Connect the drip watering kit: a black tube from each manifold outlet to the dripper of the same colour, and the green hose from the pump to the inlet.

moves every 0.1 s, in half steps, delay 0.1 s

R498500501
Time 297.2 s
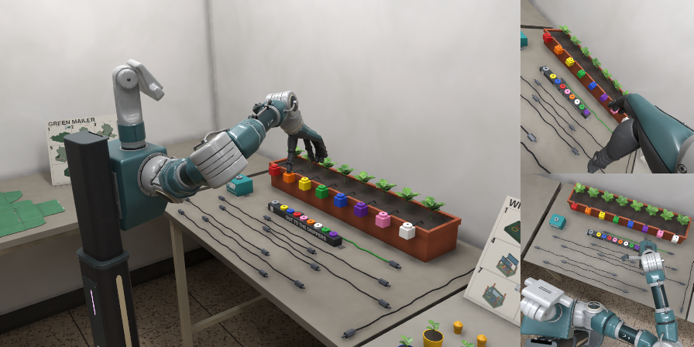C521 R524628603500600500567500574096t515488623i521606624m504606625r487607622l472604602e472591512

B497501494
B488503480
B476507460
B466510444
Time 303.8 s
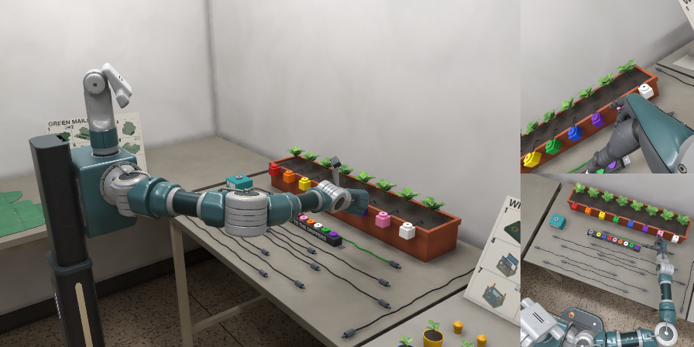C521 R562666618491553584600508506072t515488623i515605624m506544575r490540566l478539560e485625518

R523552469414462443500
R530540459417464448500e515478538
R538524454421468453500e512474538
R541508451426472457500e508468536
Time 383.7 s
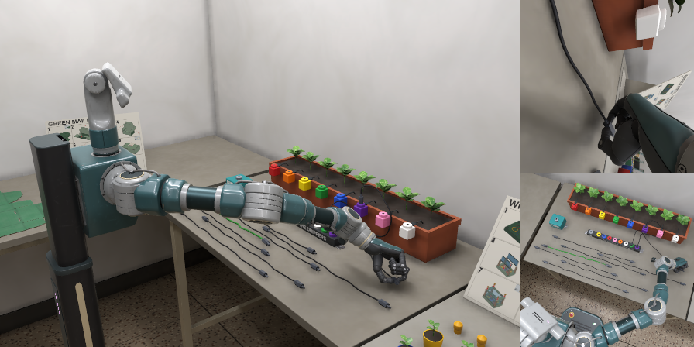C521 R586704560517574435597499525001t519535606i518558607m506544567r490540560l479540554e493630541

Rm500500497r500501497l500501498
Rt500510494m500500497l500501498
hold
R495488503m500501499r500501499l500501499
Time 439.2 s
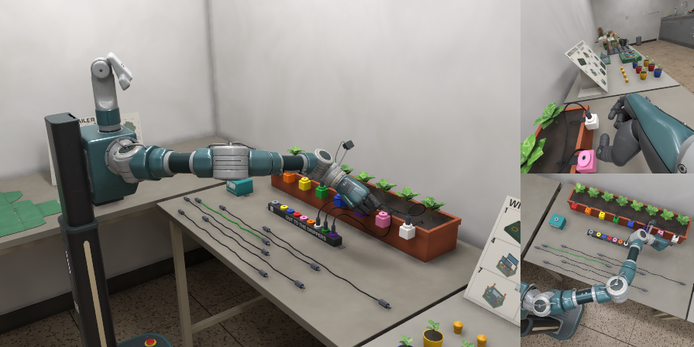C521 R580668611568571515522500402016t517525607i517569607m507543574r490540566l478539559e472617586

R422522552496532542500
R422522552498534543500
R421524551500534542500
R421524551503532542500
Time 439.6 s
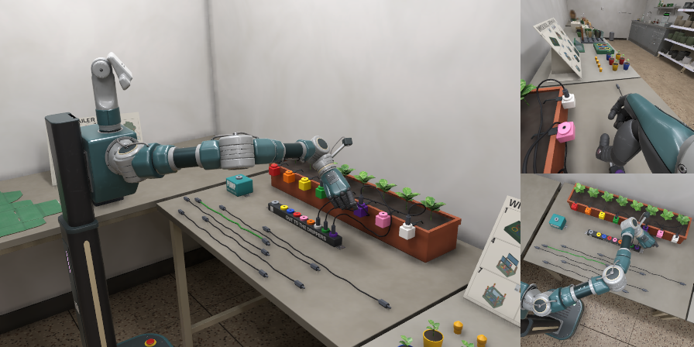C521 R564672621548588500500500400016t517525607i517569607m507543574r490540566l479539560e476614598

R421522548506532543500
R421522548506532543500
R420522546510534542500
R419524548512534541500
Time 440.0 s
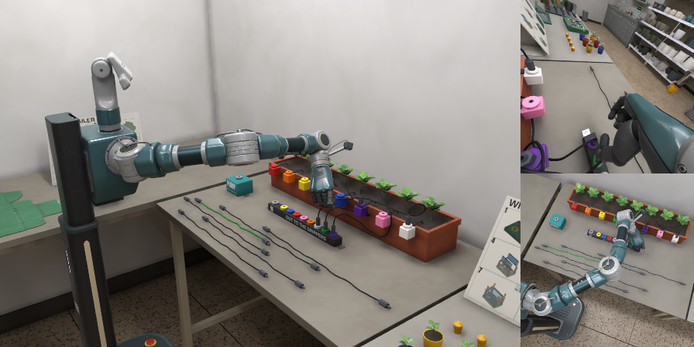C521 R549677630521598495478500403016t517525607i517569607m507543574r490540566l479539560e479616609

R418524543513534540500e504514537
R416524544516532540500e505512531
R417520542519532538500e502504516
R417522542521532537500e501504509
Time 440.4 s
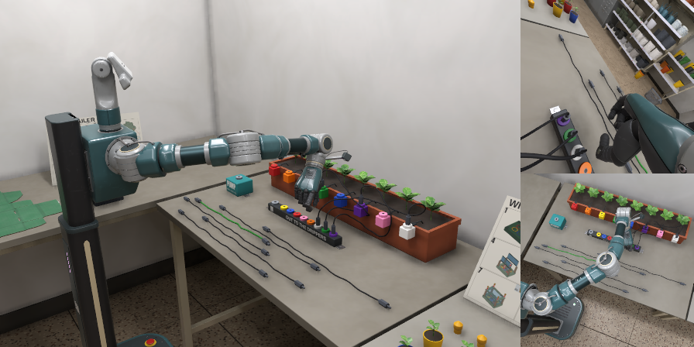C521 R532682639494600502456500410016t517525607i517569607m507543574r490540566l479539560e480618615

R418522540523534535500e500508497
R418524540524534534500
R420528539527534532500
R420532536529532531500
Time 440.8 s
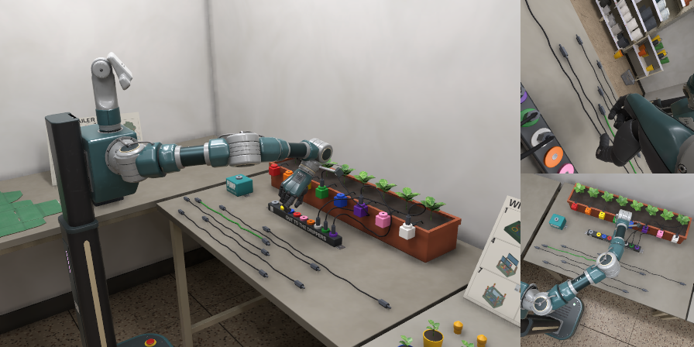C521 R516686648474594521437500422016t517525607i517569607m507543574r490540566l479539560e480619613

R425538536531532530500
R431542534530530528500
R444546528525526522500
R458548520519520513500
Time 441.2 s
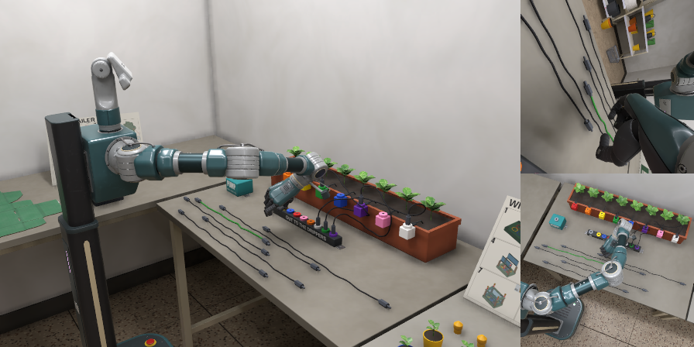C521 R501693656464582545422500437016t517525607i517569607m507543574r490540566l479539560e479626603

R475542513510512508500
R486532508505504504500
R493518505
hold
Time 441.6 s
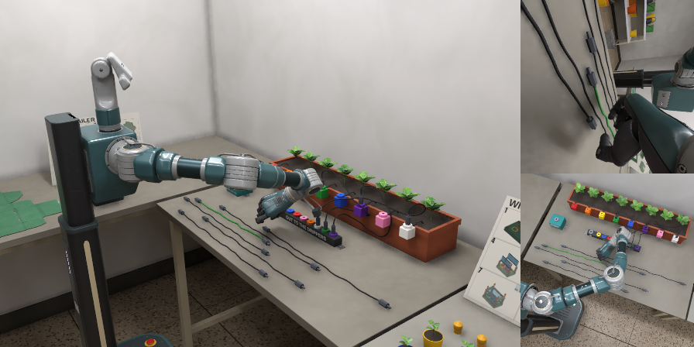C521 R495701660463575555417500444016t517525607i517569607m507543574r490540566l479539560e478632600

R497500500
hold
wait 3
R500500500
R501500502
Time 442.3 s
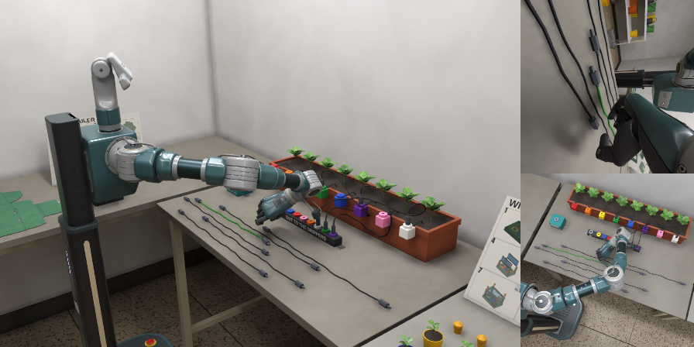C521 R495702660463575555417500444016t517525607i517569607m507543574r490540566l479539560e478632600

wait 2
R497498500
hold
R496502498498500501500
R495514496496500505500
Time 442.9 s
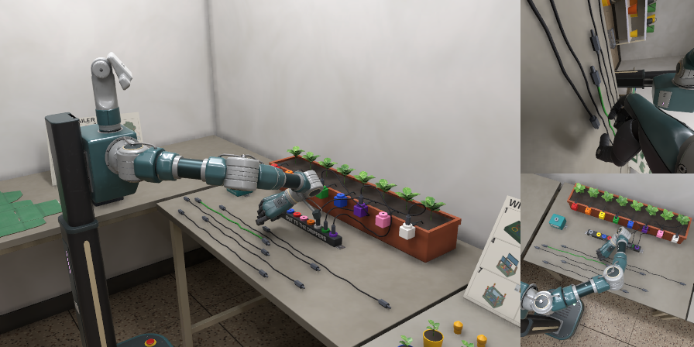C521 R496702660463575555417500444016t517525607i517569607m507543574r490540566l479539560e478632600

R492524496494500509500
R492530496495500511500e504520527
R493530497496500508500e503518525
R494524499e501512519
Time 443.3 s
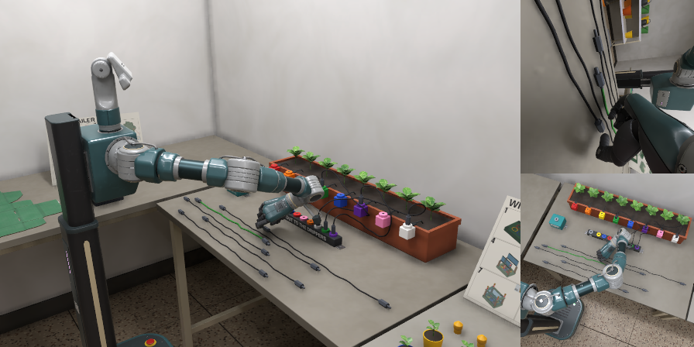C521 R495706659459574553417494444016t517525607i517569607m507543574r490540566l479539560e479635603

R494514499498500501500e501510512
R496506498
hold
Rt502500500
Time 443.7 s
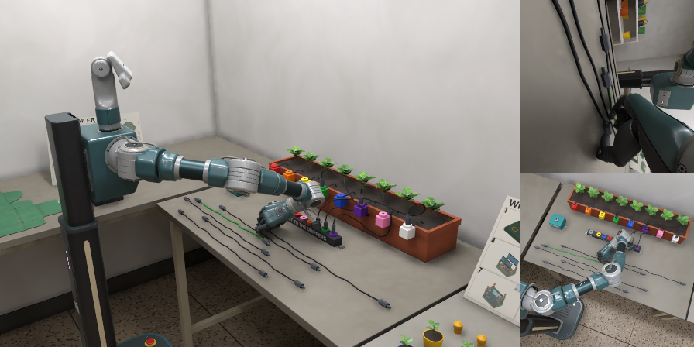C521 R494710659458574552417492445016t516525606i517569607m507543574r490540566l479539560e479637606

hold
Rt502501500i500499500
R496500501t502504500i500495500
hold
Ri501495500
Rt502503500i501495500
Ri500495500
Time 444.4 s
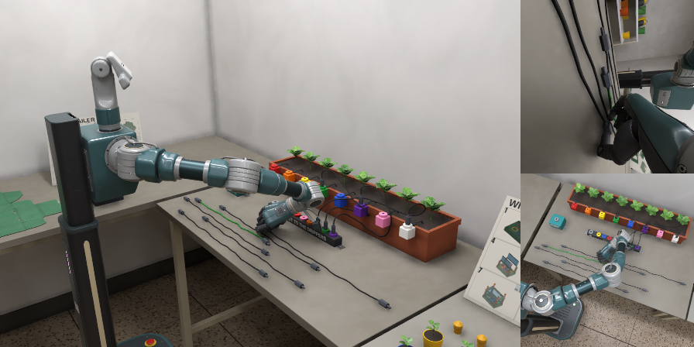C521 R494710659458574552417492445011t516528606i517565608m507543574r490540566l479539560e479637606

Ri501495500
Rt501502501i501495500
Rt500503501i501495500
Rt500503500i500499499
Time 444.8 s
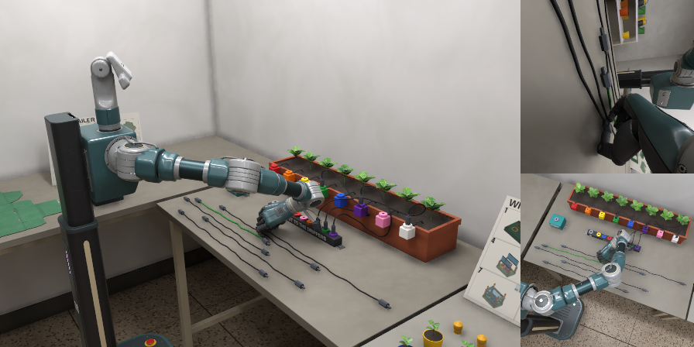C521 R494709659458574552417491445007t517531606i518562608m507543574r490540566l479539560e479637606

Rt500504500i500500499
Rt501501499i501496498
Rt502511494i503486493m500500498r500500498l500500498
Rt503520487i505477486m500500497r500500497
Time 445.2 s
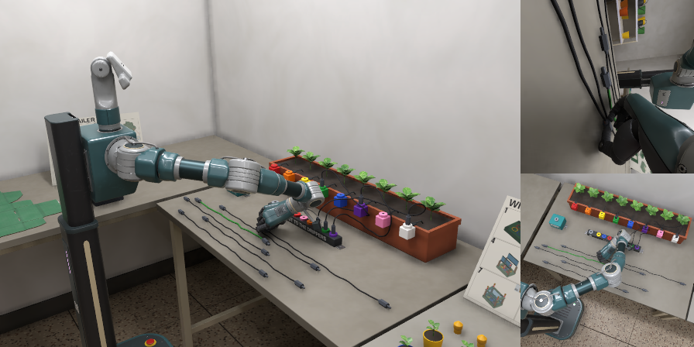C521 R494709659458574552417491445004t517534606i518562608m507543574r490540566l479539560e479637606

R498502501t503524484i505475482m500500497l501500497
Ri505475482m500500497r500500497
Rm500500497r500500497l501500498
Rt504523484m500500497l500500498
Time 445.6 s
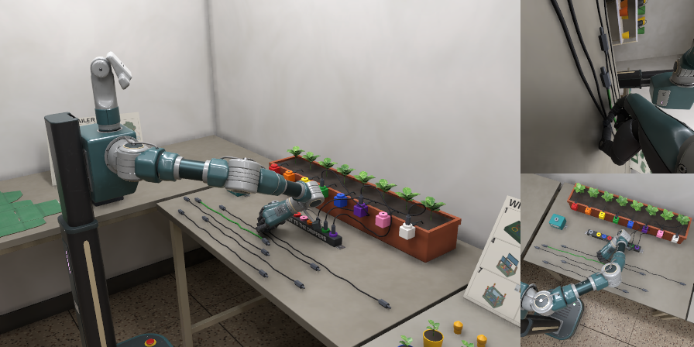C521 R494709659457574552417491445001t518536605i518561608m507543571r490540563l479540557e479637606

Rt504523484i506474481m500500497r500500497l500500498
R498496501
R497488502t503524483m500500497r500501497l500501498
R496472501t503523484m500500497r500501497l500501498
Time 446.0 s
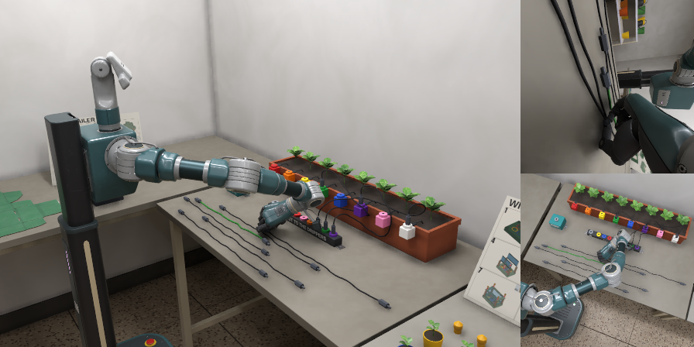C521 R494709659458574552417491445001t518536606i518561608m507544567r490540560l479540555e479637606

R496460501t502520487i505477484m500500497l500501498
R497466500t502516490i504480488m500500497r500501497l500501498
Rt501511493i503484491m500500497l500501498
Ri503485492m500501498
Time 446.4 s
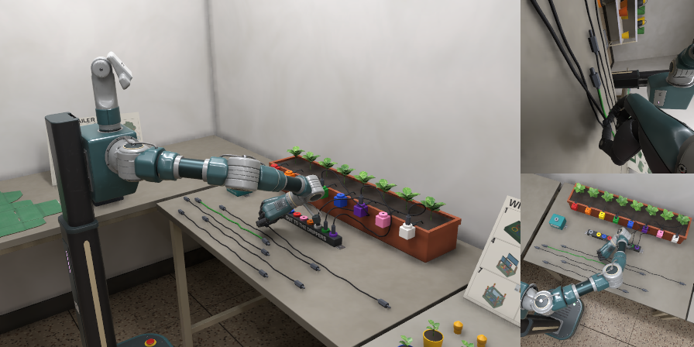C521 R494703659458574552417492445001t518536606i518560609m507544564r490541557l478541552e479634603

R497500500m500502499r499502499l500501499
hold
R497496500
R506482501496498498500
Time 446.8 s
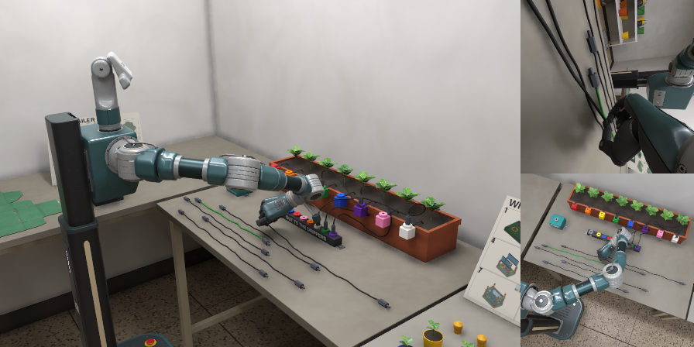C521 R494703659458574552417492445002t517535606i518559609m507545562r490543555l478542550e479634603

R511468502493494493500
R514464502486486488500
R512466504477478482500
R515466504471472476500
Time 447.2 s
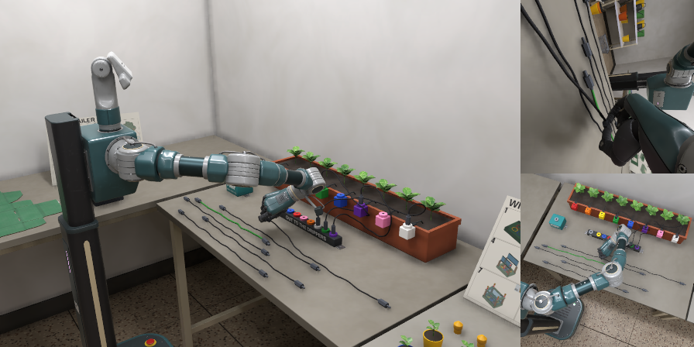C521 R497699659459578547419492441002t517535606i518559609m507546562r490543555l478542550e479631605

R515464504469468470500
R517466503470468467500
R518466502471468466500
R521468502473468465500e496458537
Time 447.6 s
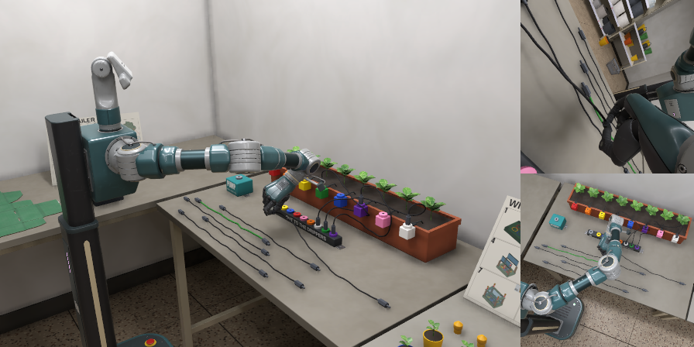C521 R501692658467592521432492427002t517535606i518559609m507546562r490543555l478542550e480623613

R521470502474468462500e495456535
R524472503475468461500
R527474503478468462500
R530478504481468459500
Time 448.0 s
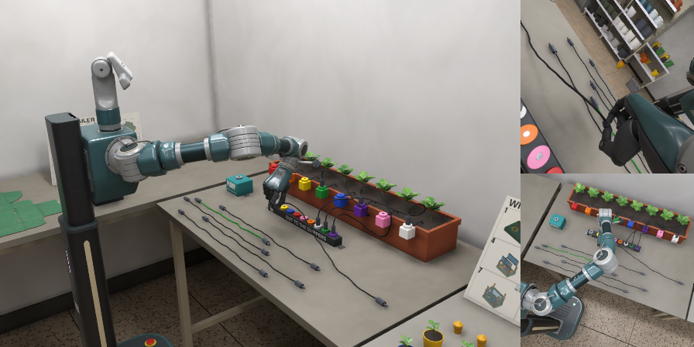C521 R507687658489599498447493415002t517535606i518559609m507546562r490543555l478542550e480614619

R531482503483468458500
R533486501486466459500
R533488501487468458500t503512494m500500501
R534494500489468456500
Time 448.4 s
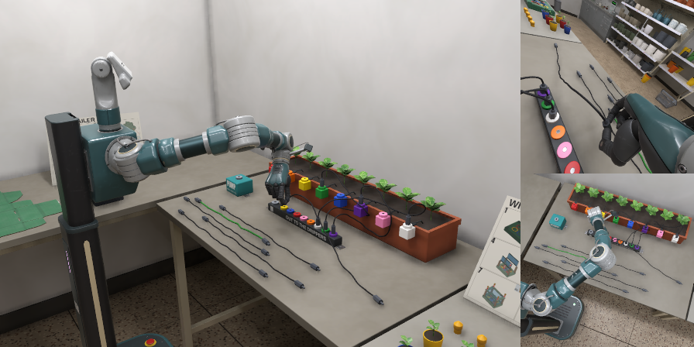C521 R515683657519597486466493406002t517535606i518559609m507546562r490543555l478542550e479608623

R536498502491468455500
R533508501493468456500
R531514503496468456500t502514493i503485491r500500501
R527520500499470457500e505518489
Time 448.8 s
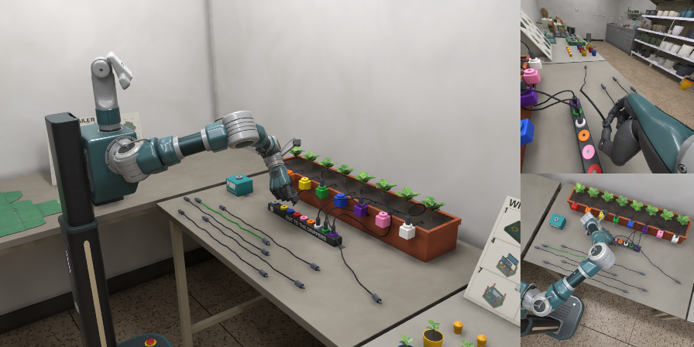C521 R523683657550586487486494401003t518535606i518559609m507546563r490543555l478542550e478606623

R526526502501472460500t502513493i503486491e509538479
R524532500501478467500t502515492i504484490e512554479
R526536502501484477500t502512494i503487492e511556480
R521532502501490487500t502515492i504484490e508546490
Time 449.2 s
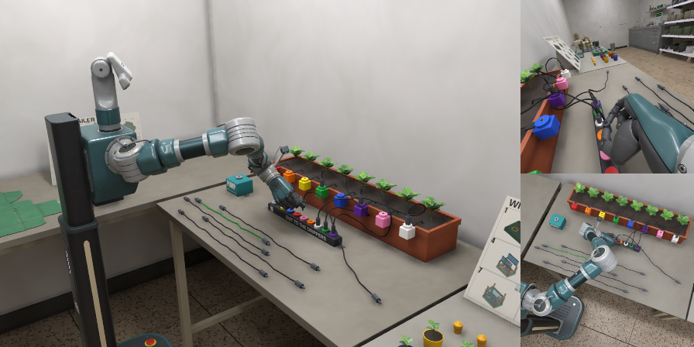C521 R530687658572569499504494400003t518535606i518559609m507546563r490543556l478542550e479612620

R514524502t502512494i503487492e505536497
R506512501i501487491e502518503
hold
Rt502512494
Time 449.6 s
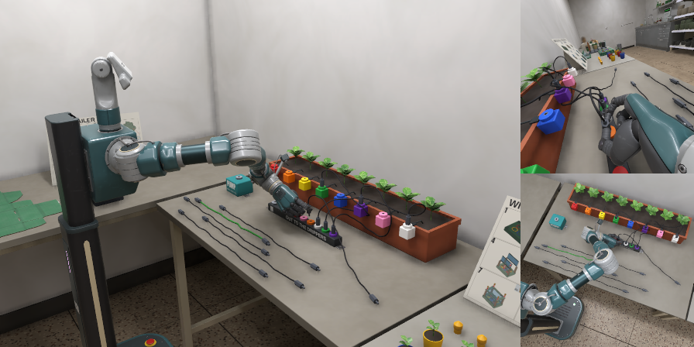C521 R534693658576565502507494400002t518535606i526558609m507546563r490543556l478542550e480619619

hold
hold
Rt505512493i494488492
hold
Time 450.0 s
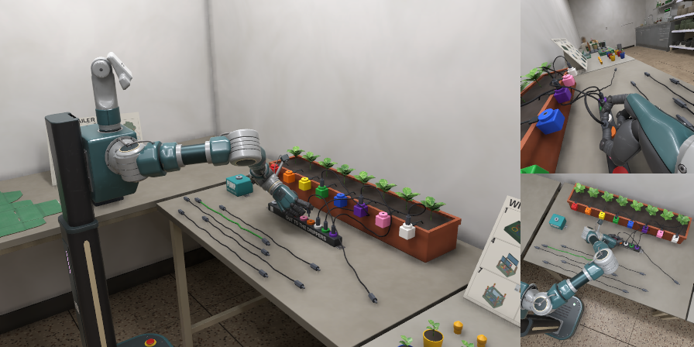C521 R534693658576565502508494400000t516536606i528556608m507546563r490543556l478542550e480619619

hold
Ri502488493
hold
hold
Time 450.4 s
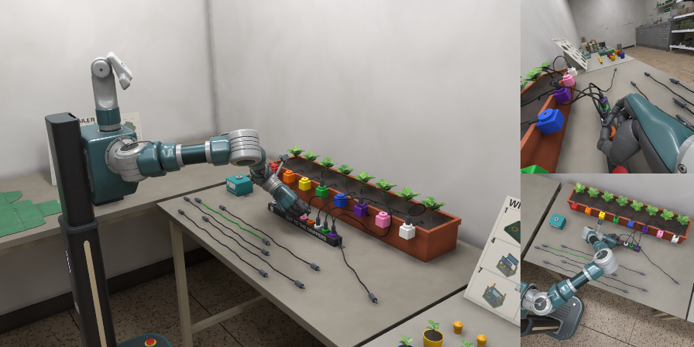C521 R534693658576565502508494400003t520534606i518558608m507546563r490543556l478542550e480619619

R497498500507500500500
R496498498513500501500
R497498495521502502500
R498498494527502503500
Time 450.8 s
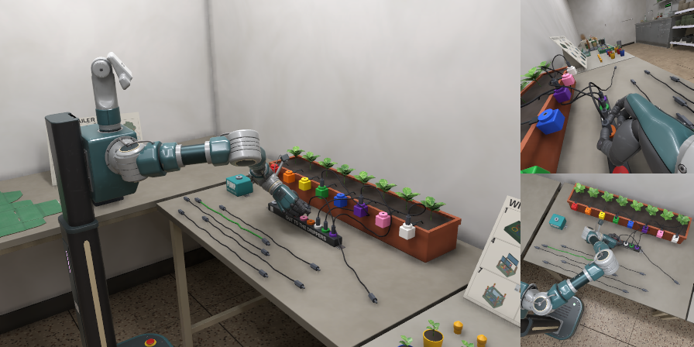C521 R534693658576565505508498400003t520534606i518558608m507546563r490543556l478542550e480619617

R498498494532500504500e496510442
R497498492534500503500e493520431
R497498492530500504500e492516440
R497498495524500503500e492510454
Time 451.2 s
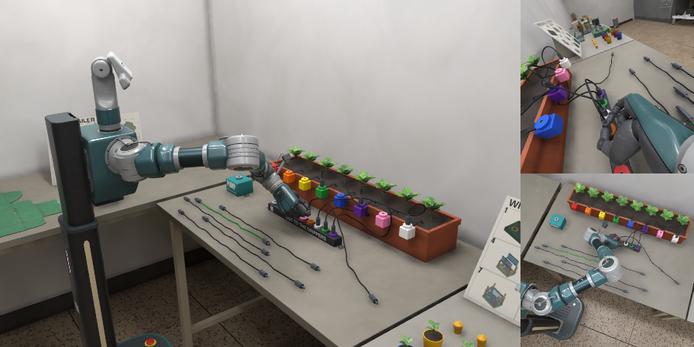C521 R534693657574565518507519402003t520534606i518558608m507546563r490543556l478542550e479620606

R497496500518500502500
R497498500513500501500
hold
hold
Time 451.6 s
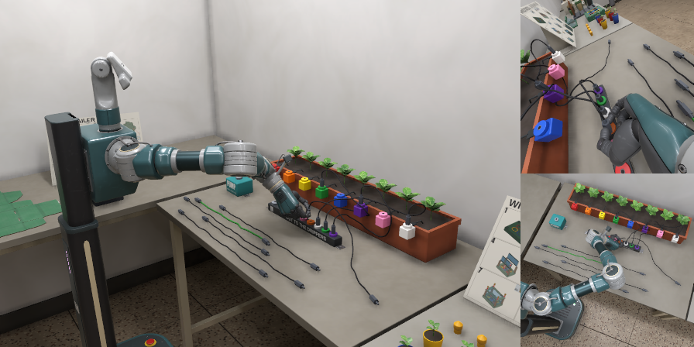C521 R534693657574563526506532406003t520534606i518558608m507546563r490543556l478542550e478621600

R497498500t500514493
R497498500500500500500
hold
R497498500497500500500
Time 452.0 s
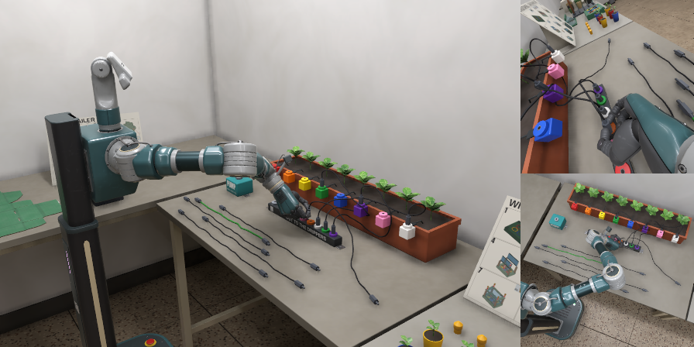C521 R534693657573562527506533406003t520534606i518558608m507546563r490543556l478542550e478621599

R498500501492500499500
R498502501485500496500
R500504500481500494500
R500504500478502493500
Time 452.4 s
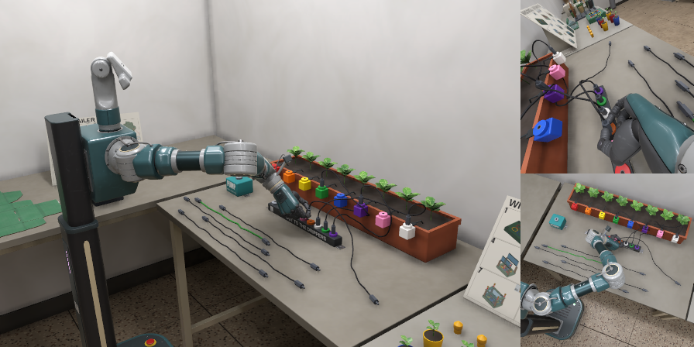C521 R534693657574563524506528404003t520534606i518558608m507546563r490543556l478542550e478622601

R500504500477502494500
R498504501477500494500
R500504500477500494500
R500502500477500494500
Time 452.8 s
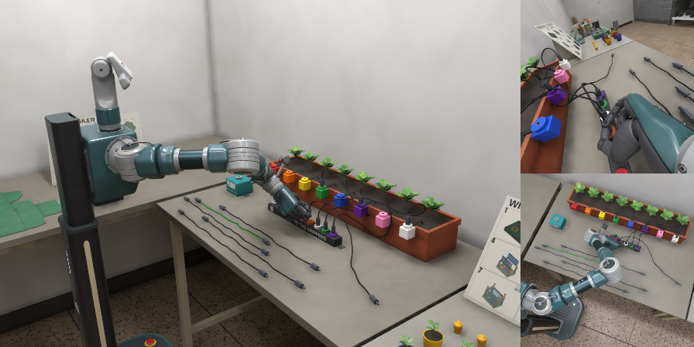C521 R535694656576563513507513401003t520534606i518558608m507546563r490543556l478542550e480622608

R500502500478500493500
R500504500478500493500
R500504500482500495500
R500502500488500496500t500514492
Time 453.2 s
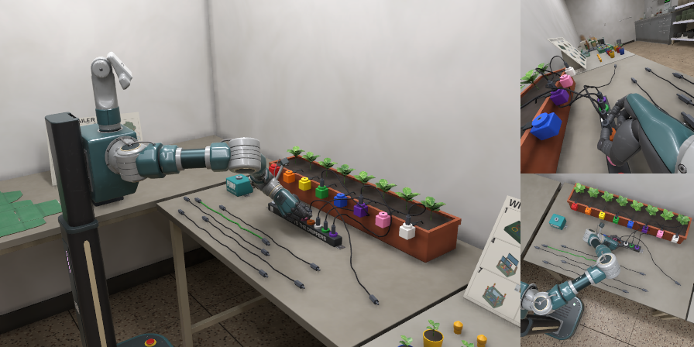C521 R535695656579562503507497400003t520534606i518558608m507546563r490543556l478542550e480624615

R500506497493500497500
R500510497
R499510498
R496514501t500516491i503486492
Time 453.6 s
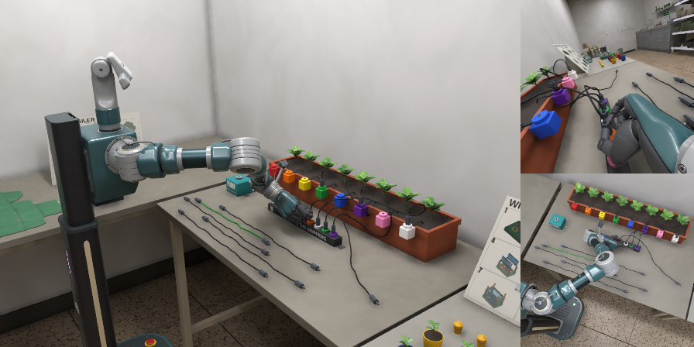C521 R536696655580560500507490401003t519534606i518558608m507546563r490543556l478542550e481625618

R497516502t500519488i503483489
R495514503t500521486i504481487
Rt501523484i505479485
R496506501t502525482i505476483
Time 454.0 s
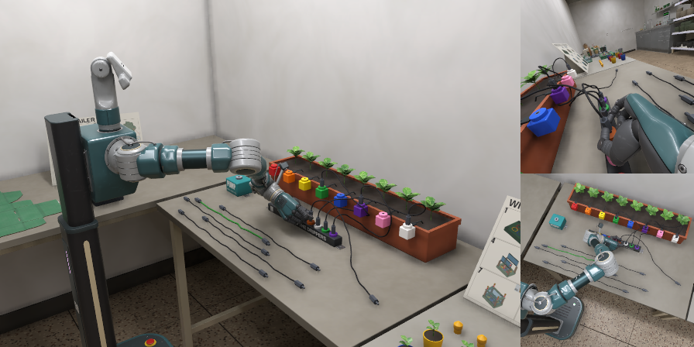C521 R536698656580560500507490401002t519534606i519559608m507546563r490543556l478542550e481626618

Rt502526481i505475482
hold
Ri506475481
hold
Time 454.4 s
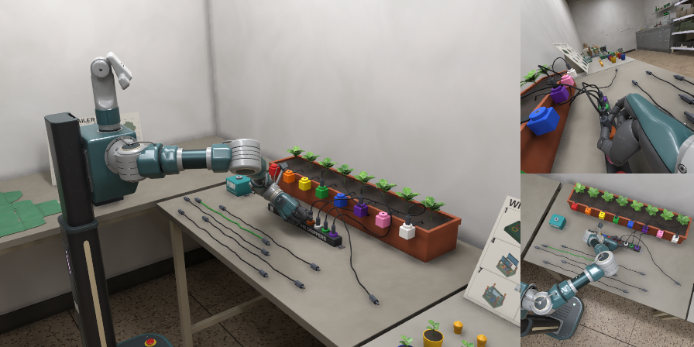C521 R536698656580560500507490401002t520535606i518559609m507546563r490543556l478542550e481626619

R496504501
R494506502
hold
R492506503
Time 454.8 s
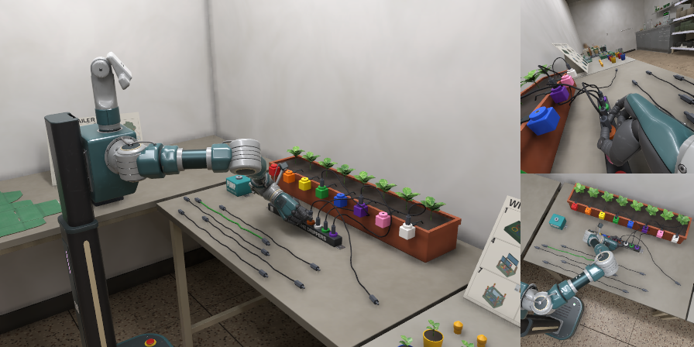C521 R536698656580560499507490401002t520535606i518559609m507546563r490543556l478542550e481626619

hold
R492506503
hold
hold
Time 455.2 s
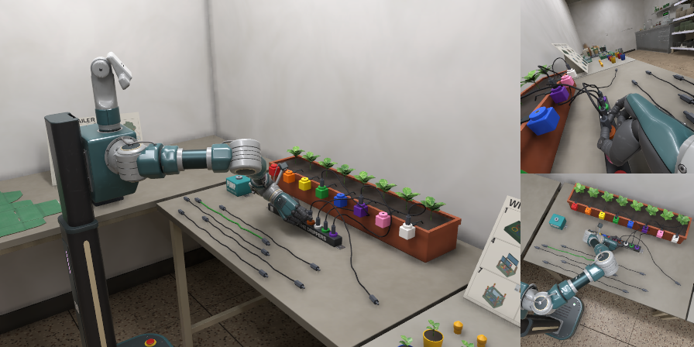C521 R536698656580560499507490401002t520535606i518559609m507546563r490543556l478542550e481626619

R492514506
R490520510
R490526510
R496526508
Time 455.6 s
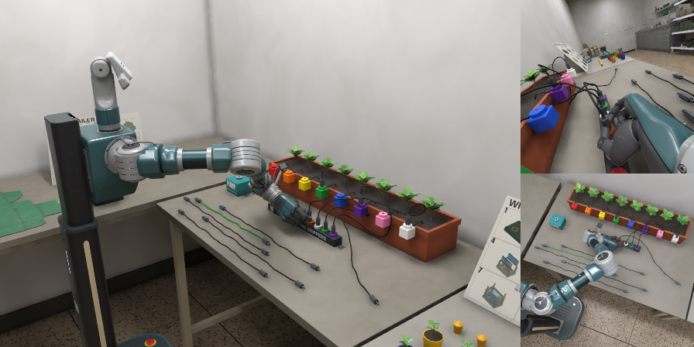C521 R535699657580560499507490401001t520536605i519558608m507546563r490543556l478542550e481627620

R494532509t501523484
R492536510
R494534509
Rt498521487
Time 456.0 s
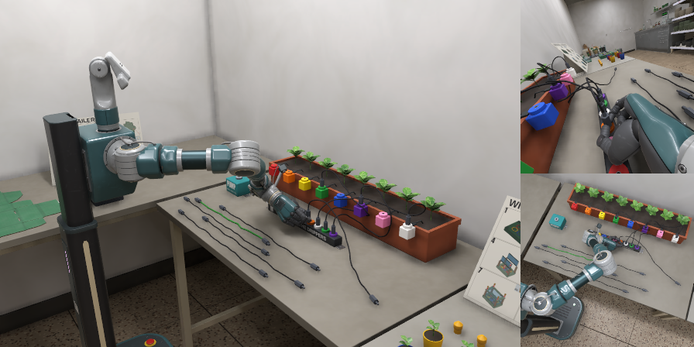C521 R535700657581559499506490401000t523538603i519559606m507546563r490543556l478542550e481628621

Rt499517491i504479487
hold
hold
R502512499t499518490i504478486
R504504495
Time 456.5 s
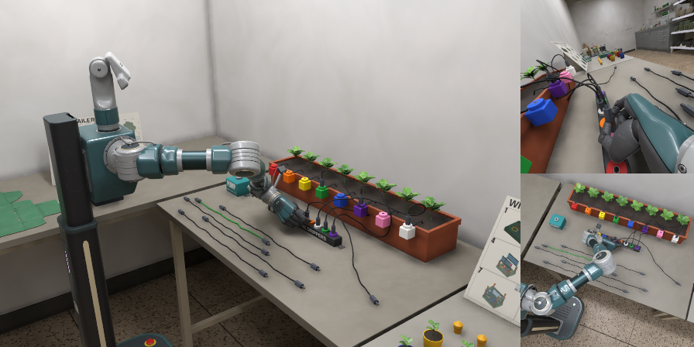C521 R534702658580560499506490401000t522543601i520555605m507546563r490543556l478542550e481629622

R506498491
R506492488t500521484i505478483
R503492490t500522483i505478482
R499492496t501523482
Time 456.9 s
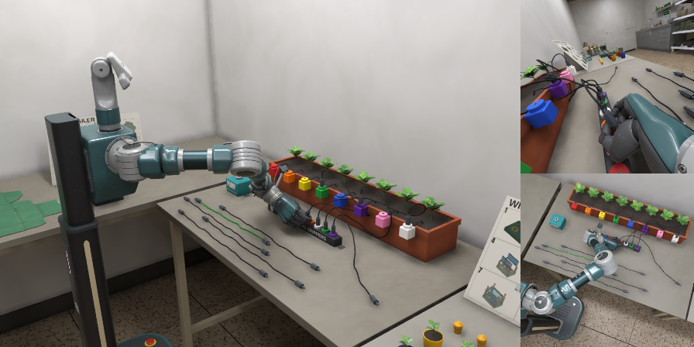C521 R536701656579561500507490401000t521542605i519551607m507546563r490543556l478542550e481628620

Rt501524481i506477480
hold
Rt501524481
Rt501522483i506479482l501499501
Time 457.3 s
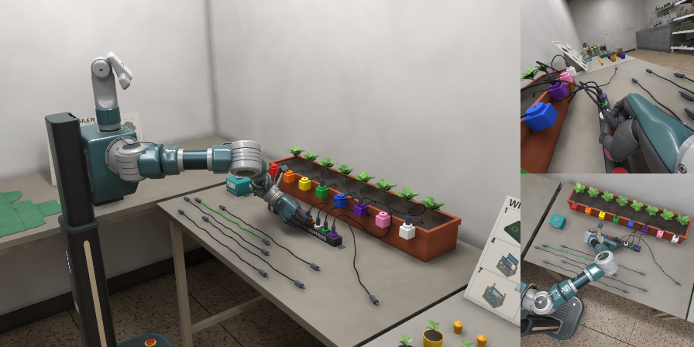C521 R536700656579561500507490401000t521543605i519551607m507546563r490543556l478542550e481628619

Ri505479482
Rt500519485i505481484m500500499r500501499l500500499
Rt500515488i504484487m500501497r500501498
Rt499512490i503488490l500501498
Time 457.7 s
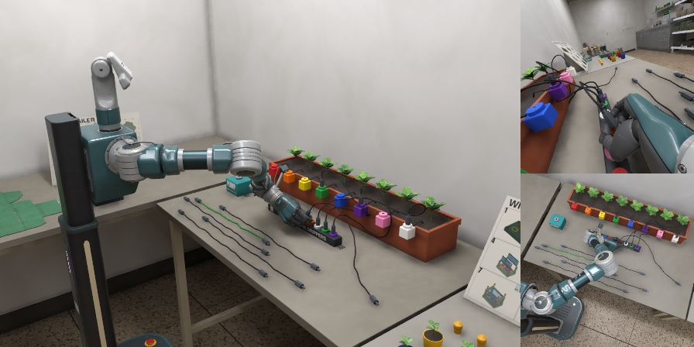C521 R536700656579561500507490401000t521543605i519551608m507546562r490543556l478542550e481627619

Rt498508493i502491493r500501498l500501498
Rt498503496i502496496m500501498r500501498
Rt497498499i500501499r500501498l500501499
Rt497498500i499501500m500499502r500500501l501499502
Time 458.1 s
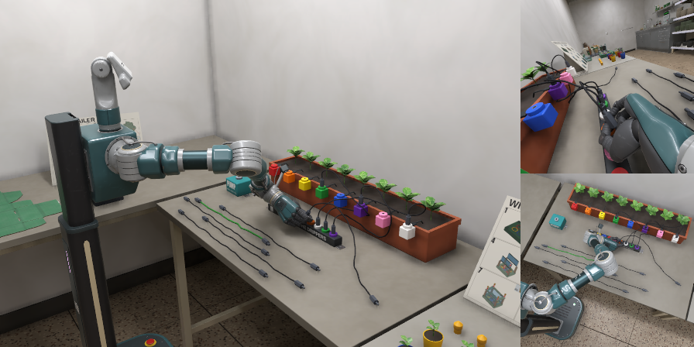C521 R536700656579561500507490401000t521541605i521551607m507547559r490544554l477543548e481627619

Rt498498500m500498505r500499503l501498504
Rm500498506r500498505l501498505
Rt500505497i501495497m500498506r500498505l501498504
Rt502516490i504486489
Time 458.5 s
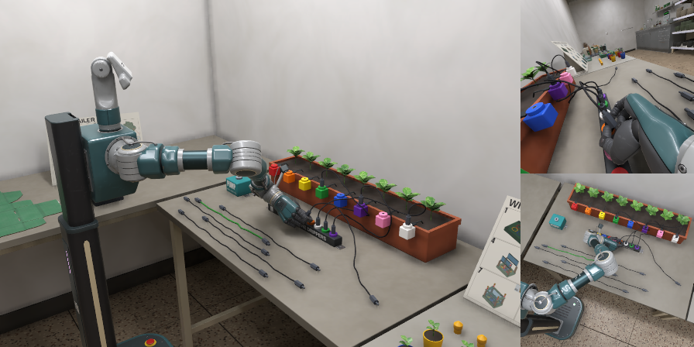C521 R536700656579561500507490401000t519539605i519553607m507544564r490542557l478541552e481628619

Rt504524482i506480481m500500501r499500500l501500500
Rt503520486i505482485m500501498r500501497l500501498
Rt502517489i504484488m500500497
R497496500t501514491i503486490m500500499r500500499l500500499
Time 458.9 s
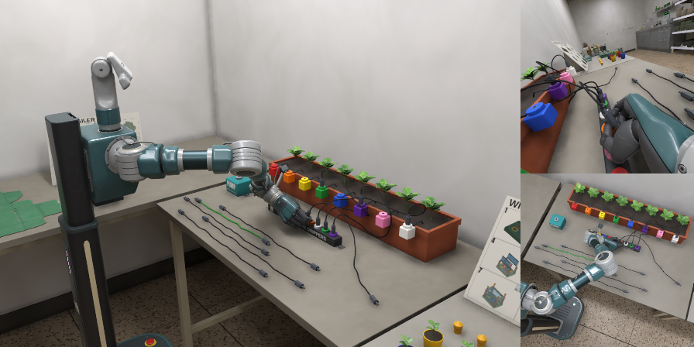C521 R536700656579561500507490401000t519542604i519551606m507544565r490542558l478541552e481628619

R494494499t500502498i501498497m500500502r500499502l500500502
Rt499489501i498513501m500499505r500498507l501498506
Rt498483502i497518501m499499509r500499505l500499504
Rt499486502m499500508
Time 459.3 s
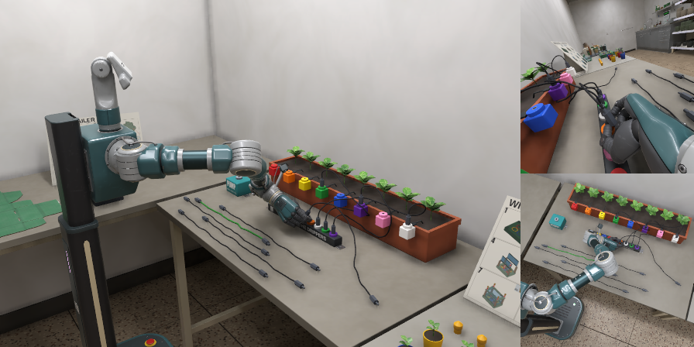C521 R535700656579561500507490401000t518537604i519557607m507543567r490541561l479540555e481627619

Rt499491502m500501506r500500502l500500502
Rt500496501r500500502
Rm500500501r500500502
Rt499498500r500500502l501500502
